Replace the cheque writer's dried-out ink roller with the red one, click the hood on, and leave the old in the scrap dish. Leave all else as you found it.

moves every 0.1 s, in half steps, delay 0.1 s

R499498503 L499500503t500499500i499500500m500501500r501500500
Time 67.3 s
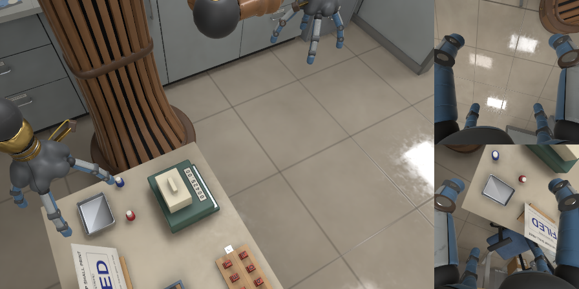C557 R405686339509599495526493404195t500390679i609500679m500609679r391500679e298628367 L576673472498599483400500508195t500610679i610500679m500390679r390500679e498611418

R506498499496484500500t500506500i494500500m500494500r506500500 L493500495t500494500i494500500m500506500r506500500e488484495
R516498491490460499500t500512500i489500500m500489500r511500500 L481500483499502503500t500488500i488500500m500512500r512500500e474460492
R521496488485446497500t500511500i489500500m500489500r511500500 L467498468499502505500t500489500i488500500m500512500r512500500e461464488
R518496487483442498500t500509500i489500500m500489500r511500500 L455500455497502506500t500491500i489500500m500511500r511500500e448470486
R519496489484442500500t500506500i489500500m500489500r511500500 L450502446497502506500t500494500i489500500m500511500r511500500e440450489
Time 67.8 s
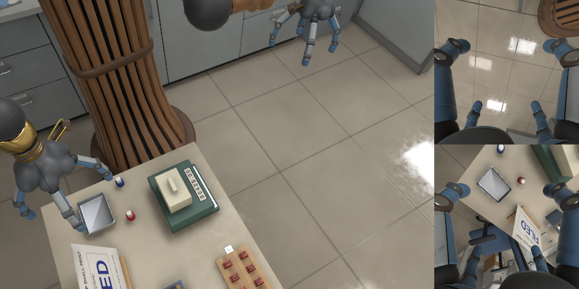C557 R409686335513599489559484421174t500403679i597500679m500597679r403500679e299626366 L569673465495598482401497510173t500597679i596500679m500404679r404500679e489603416

R519496489484444500500t500505500i489500500m500489500r511500500 L446504444496504509500t500495500i489500500m500511500r511500500e438450490
R517496490482444501500t500505500i489500500m500489500r511500500 L443506443496504509500t500495500i489500500m500511500r511500500e439478492
R517494490480444502500t500507500i489500500m500489500r511500500 L445506442496504509500t500493500i489500500m500511500r511500500e442496492
R517494490480446502500t500508500i489500500m500489500r511500500 L446508444495504512500t500492500i489500500m500512500r512500500e448494494
R516494491479446503500t500508500i489500500m500489500r511500500 L446510444495504512500t500491500i488500500m500512500r512500500e449492495
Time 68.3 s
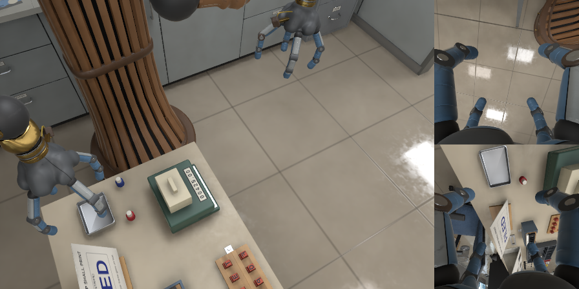C557 R414685331519597482591476467147t500413679i580500679m500580679r420500679e299623365 L553675448486597479402488513146t500587679i579500679m500421679r421500679e473595414

R516494491478444506500t500508500i489500500m500489500r511500500 L446510444494504510500t500491500i488500500m500512500r512500500
R516496491479444508500t500509500i489500500m500489500r511500500 L446510444494504510500t500491500i488500500m500512500r512500500
R516496491479446508500t500509500i488500500m500488500r512500500 L445512442494504513500t500491500i488500500m500512500r512500500
R516494491478448506500t500509500i488500500m500488500r512500500e501480497 L445512442494504513500t500491500i488500500m500512500r512500500e459492501
R517494493477446509500t500509500i488500500m500488500r512500500e501476497 L447512445494504510500t500490500i495500500m500505500r505500500e462468506
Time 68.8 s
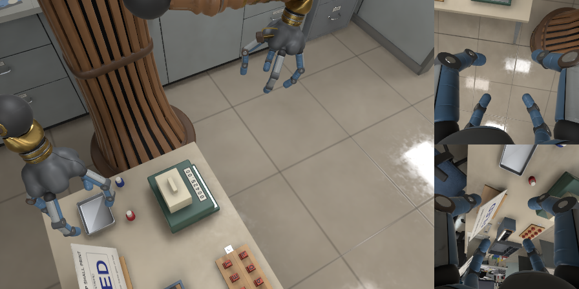C557 R418684327524593474596482523117t500427679i563500679m500563679r437500679e299618364 L537679431475594476404479517115t500573679i562500679m500438679r438500679e459594413

R515494494476446510500t500511500i487500500m500487500r513500500e502478496 L446512444493504511500t500488500i495500500m500505500r505500500e468446509
R515494494476448510500t500512500i487500500m500487500r513500500e502478496 L444510445493504511500t500488500e470462508
R514494492475448512500t500512500i487500500m500487500r513500500 L446510444494504510500t500497499i492500498m500508498r508500498e468490505
R516494491473448513500t500513500i488500500m500488500r512500500 L446512444494504510500t500486497i476500494m500523494r523500494e470496504
R516496491473450513500t500513500i494500500m500494500r506500500 L446514444493504511500t500497499i497500499m500503499r503500499e474498504
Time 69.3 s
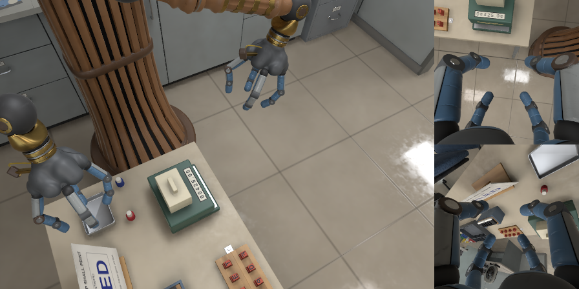C557 R423683324529589466571504570081t500444679i545500679m500545679r455500679e300610363 L521682414465589472407470522090t500559678i551500677m500450677r450500677e449586415

R514496492473450513500t500513499i496500499m500496499r504500499 L446512444493504511500t500487497i489500497m500511497r511500497e474500504
R514494492473450513500t500502499i496500499m500496499r504500499 L444512445494504513500t500504501i513500503m500487503r487500503e479500503
R515494494472450516500t500509496i484500494m500484494r516500494 L446512444493504511500e479498503
R517496493471452517500t500503500i499500500m500499500r501500500 L446512444494504510500t500506502e481500504
R516496491471452517500t500503501i503500501m500503501r497500501 L446512444494504510500t500502501e481500504
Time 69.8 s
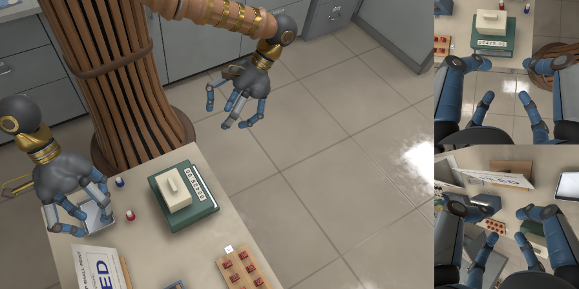C557 R427683320534584458528534590055t500458677i533500676m500533676r467500676e302602362 L505686397454583470412462528092t500556678i555500679m500445678r445500678e442585417

R516496491472452519500t500500502 L446512444493504511500
R516496491470454520500t500504499i495500498m500495498r505500498 L445512442493504511500
R516496491468454521500t500513494i480500491m500480491r520500491 L446512444493504509500
R516496491468454521500t500501501i502500501m500502501r498500501 L446512444493502509500e485504502
R516496491468454521500t500497502i508500503m500508503r492500503 L444512445493502511500e489500502
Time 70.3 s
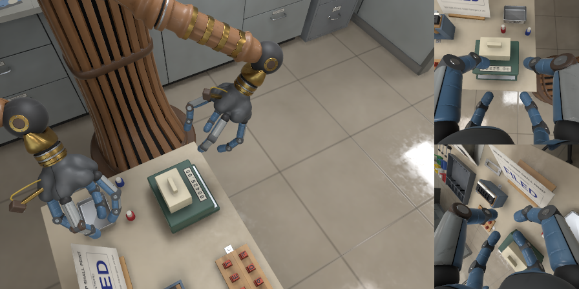C557 R431682317539578451478559578042t500466675i527500674m500527674r473500674e306592361 L489690380445577468417455533093t500557679i556500679m500444679r444500679e437586417

R516498491469456523500 L446510444492502510500e496506500
R518500492468458524500 L446512444493502509500e491510501
R517498490466458525500 L447512445495502507500e488516500
R516500488466458525500 L450510446495502507500e481528499
R517502490466460525500 L455508455495502507500
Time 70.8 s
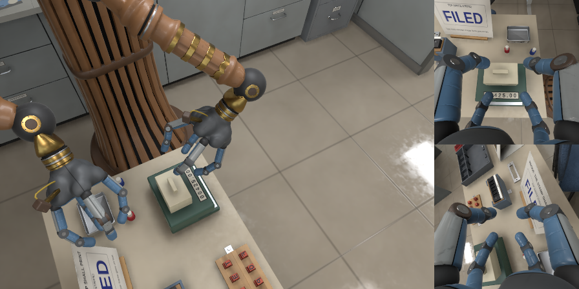C557 R436682313543571445437568538061t500460679i540500679m500540679r460500679e314583358 L474693364438571466422449537093t500557679i556500679m500444679r444500679e433589418

R519502489467460526500 L463508464494502506500
R519504489467462526500 L472506472
R519508489467464526500 L483504482497500502500
R515506494474474520500 L489500493
hold
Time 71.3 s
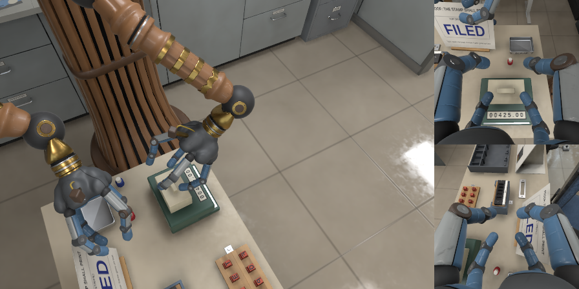C557 R441684309546565440416555494061t500460679i540500679m500540679r460500679e324577356 L466694356435568465424448540093t500557679i556500679m500444679r444500679e431592418

R499498503498498501500 L499498503
hold
hold
hold
hold
R500496504 L501498506
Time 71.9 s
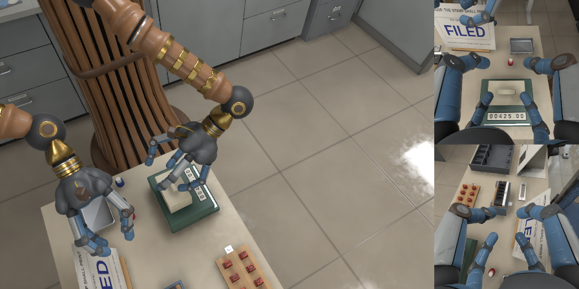C557 R441684309547565440416554493061t500460679i540500679m500540679r460500679e324577356 L466694356435568465424448540093t500557679i556500679m500444679r444500679e431592418

L501498506
R500496504
hold
hold
L498514501501500502500t500497500i497500500m500503500r503500500
L495532499t500496499i495500499m500505499r505500499
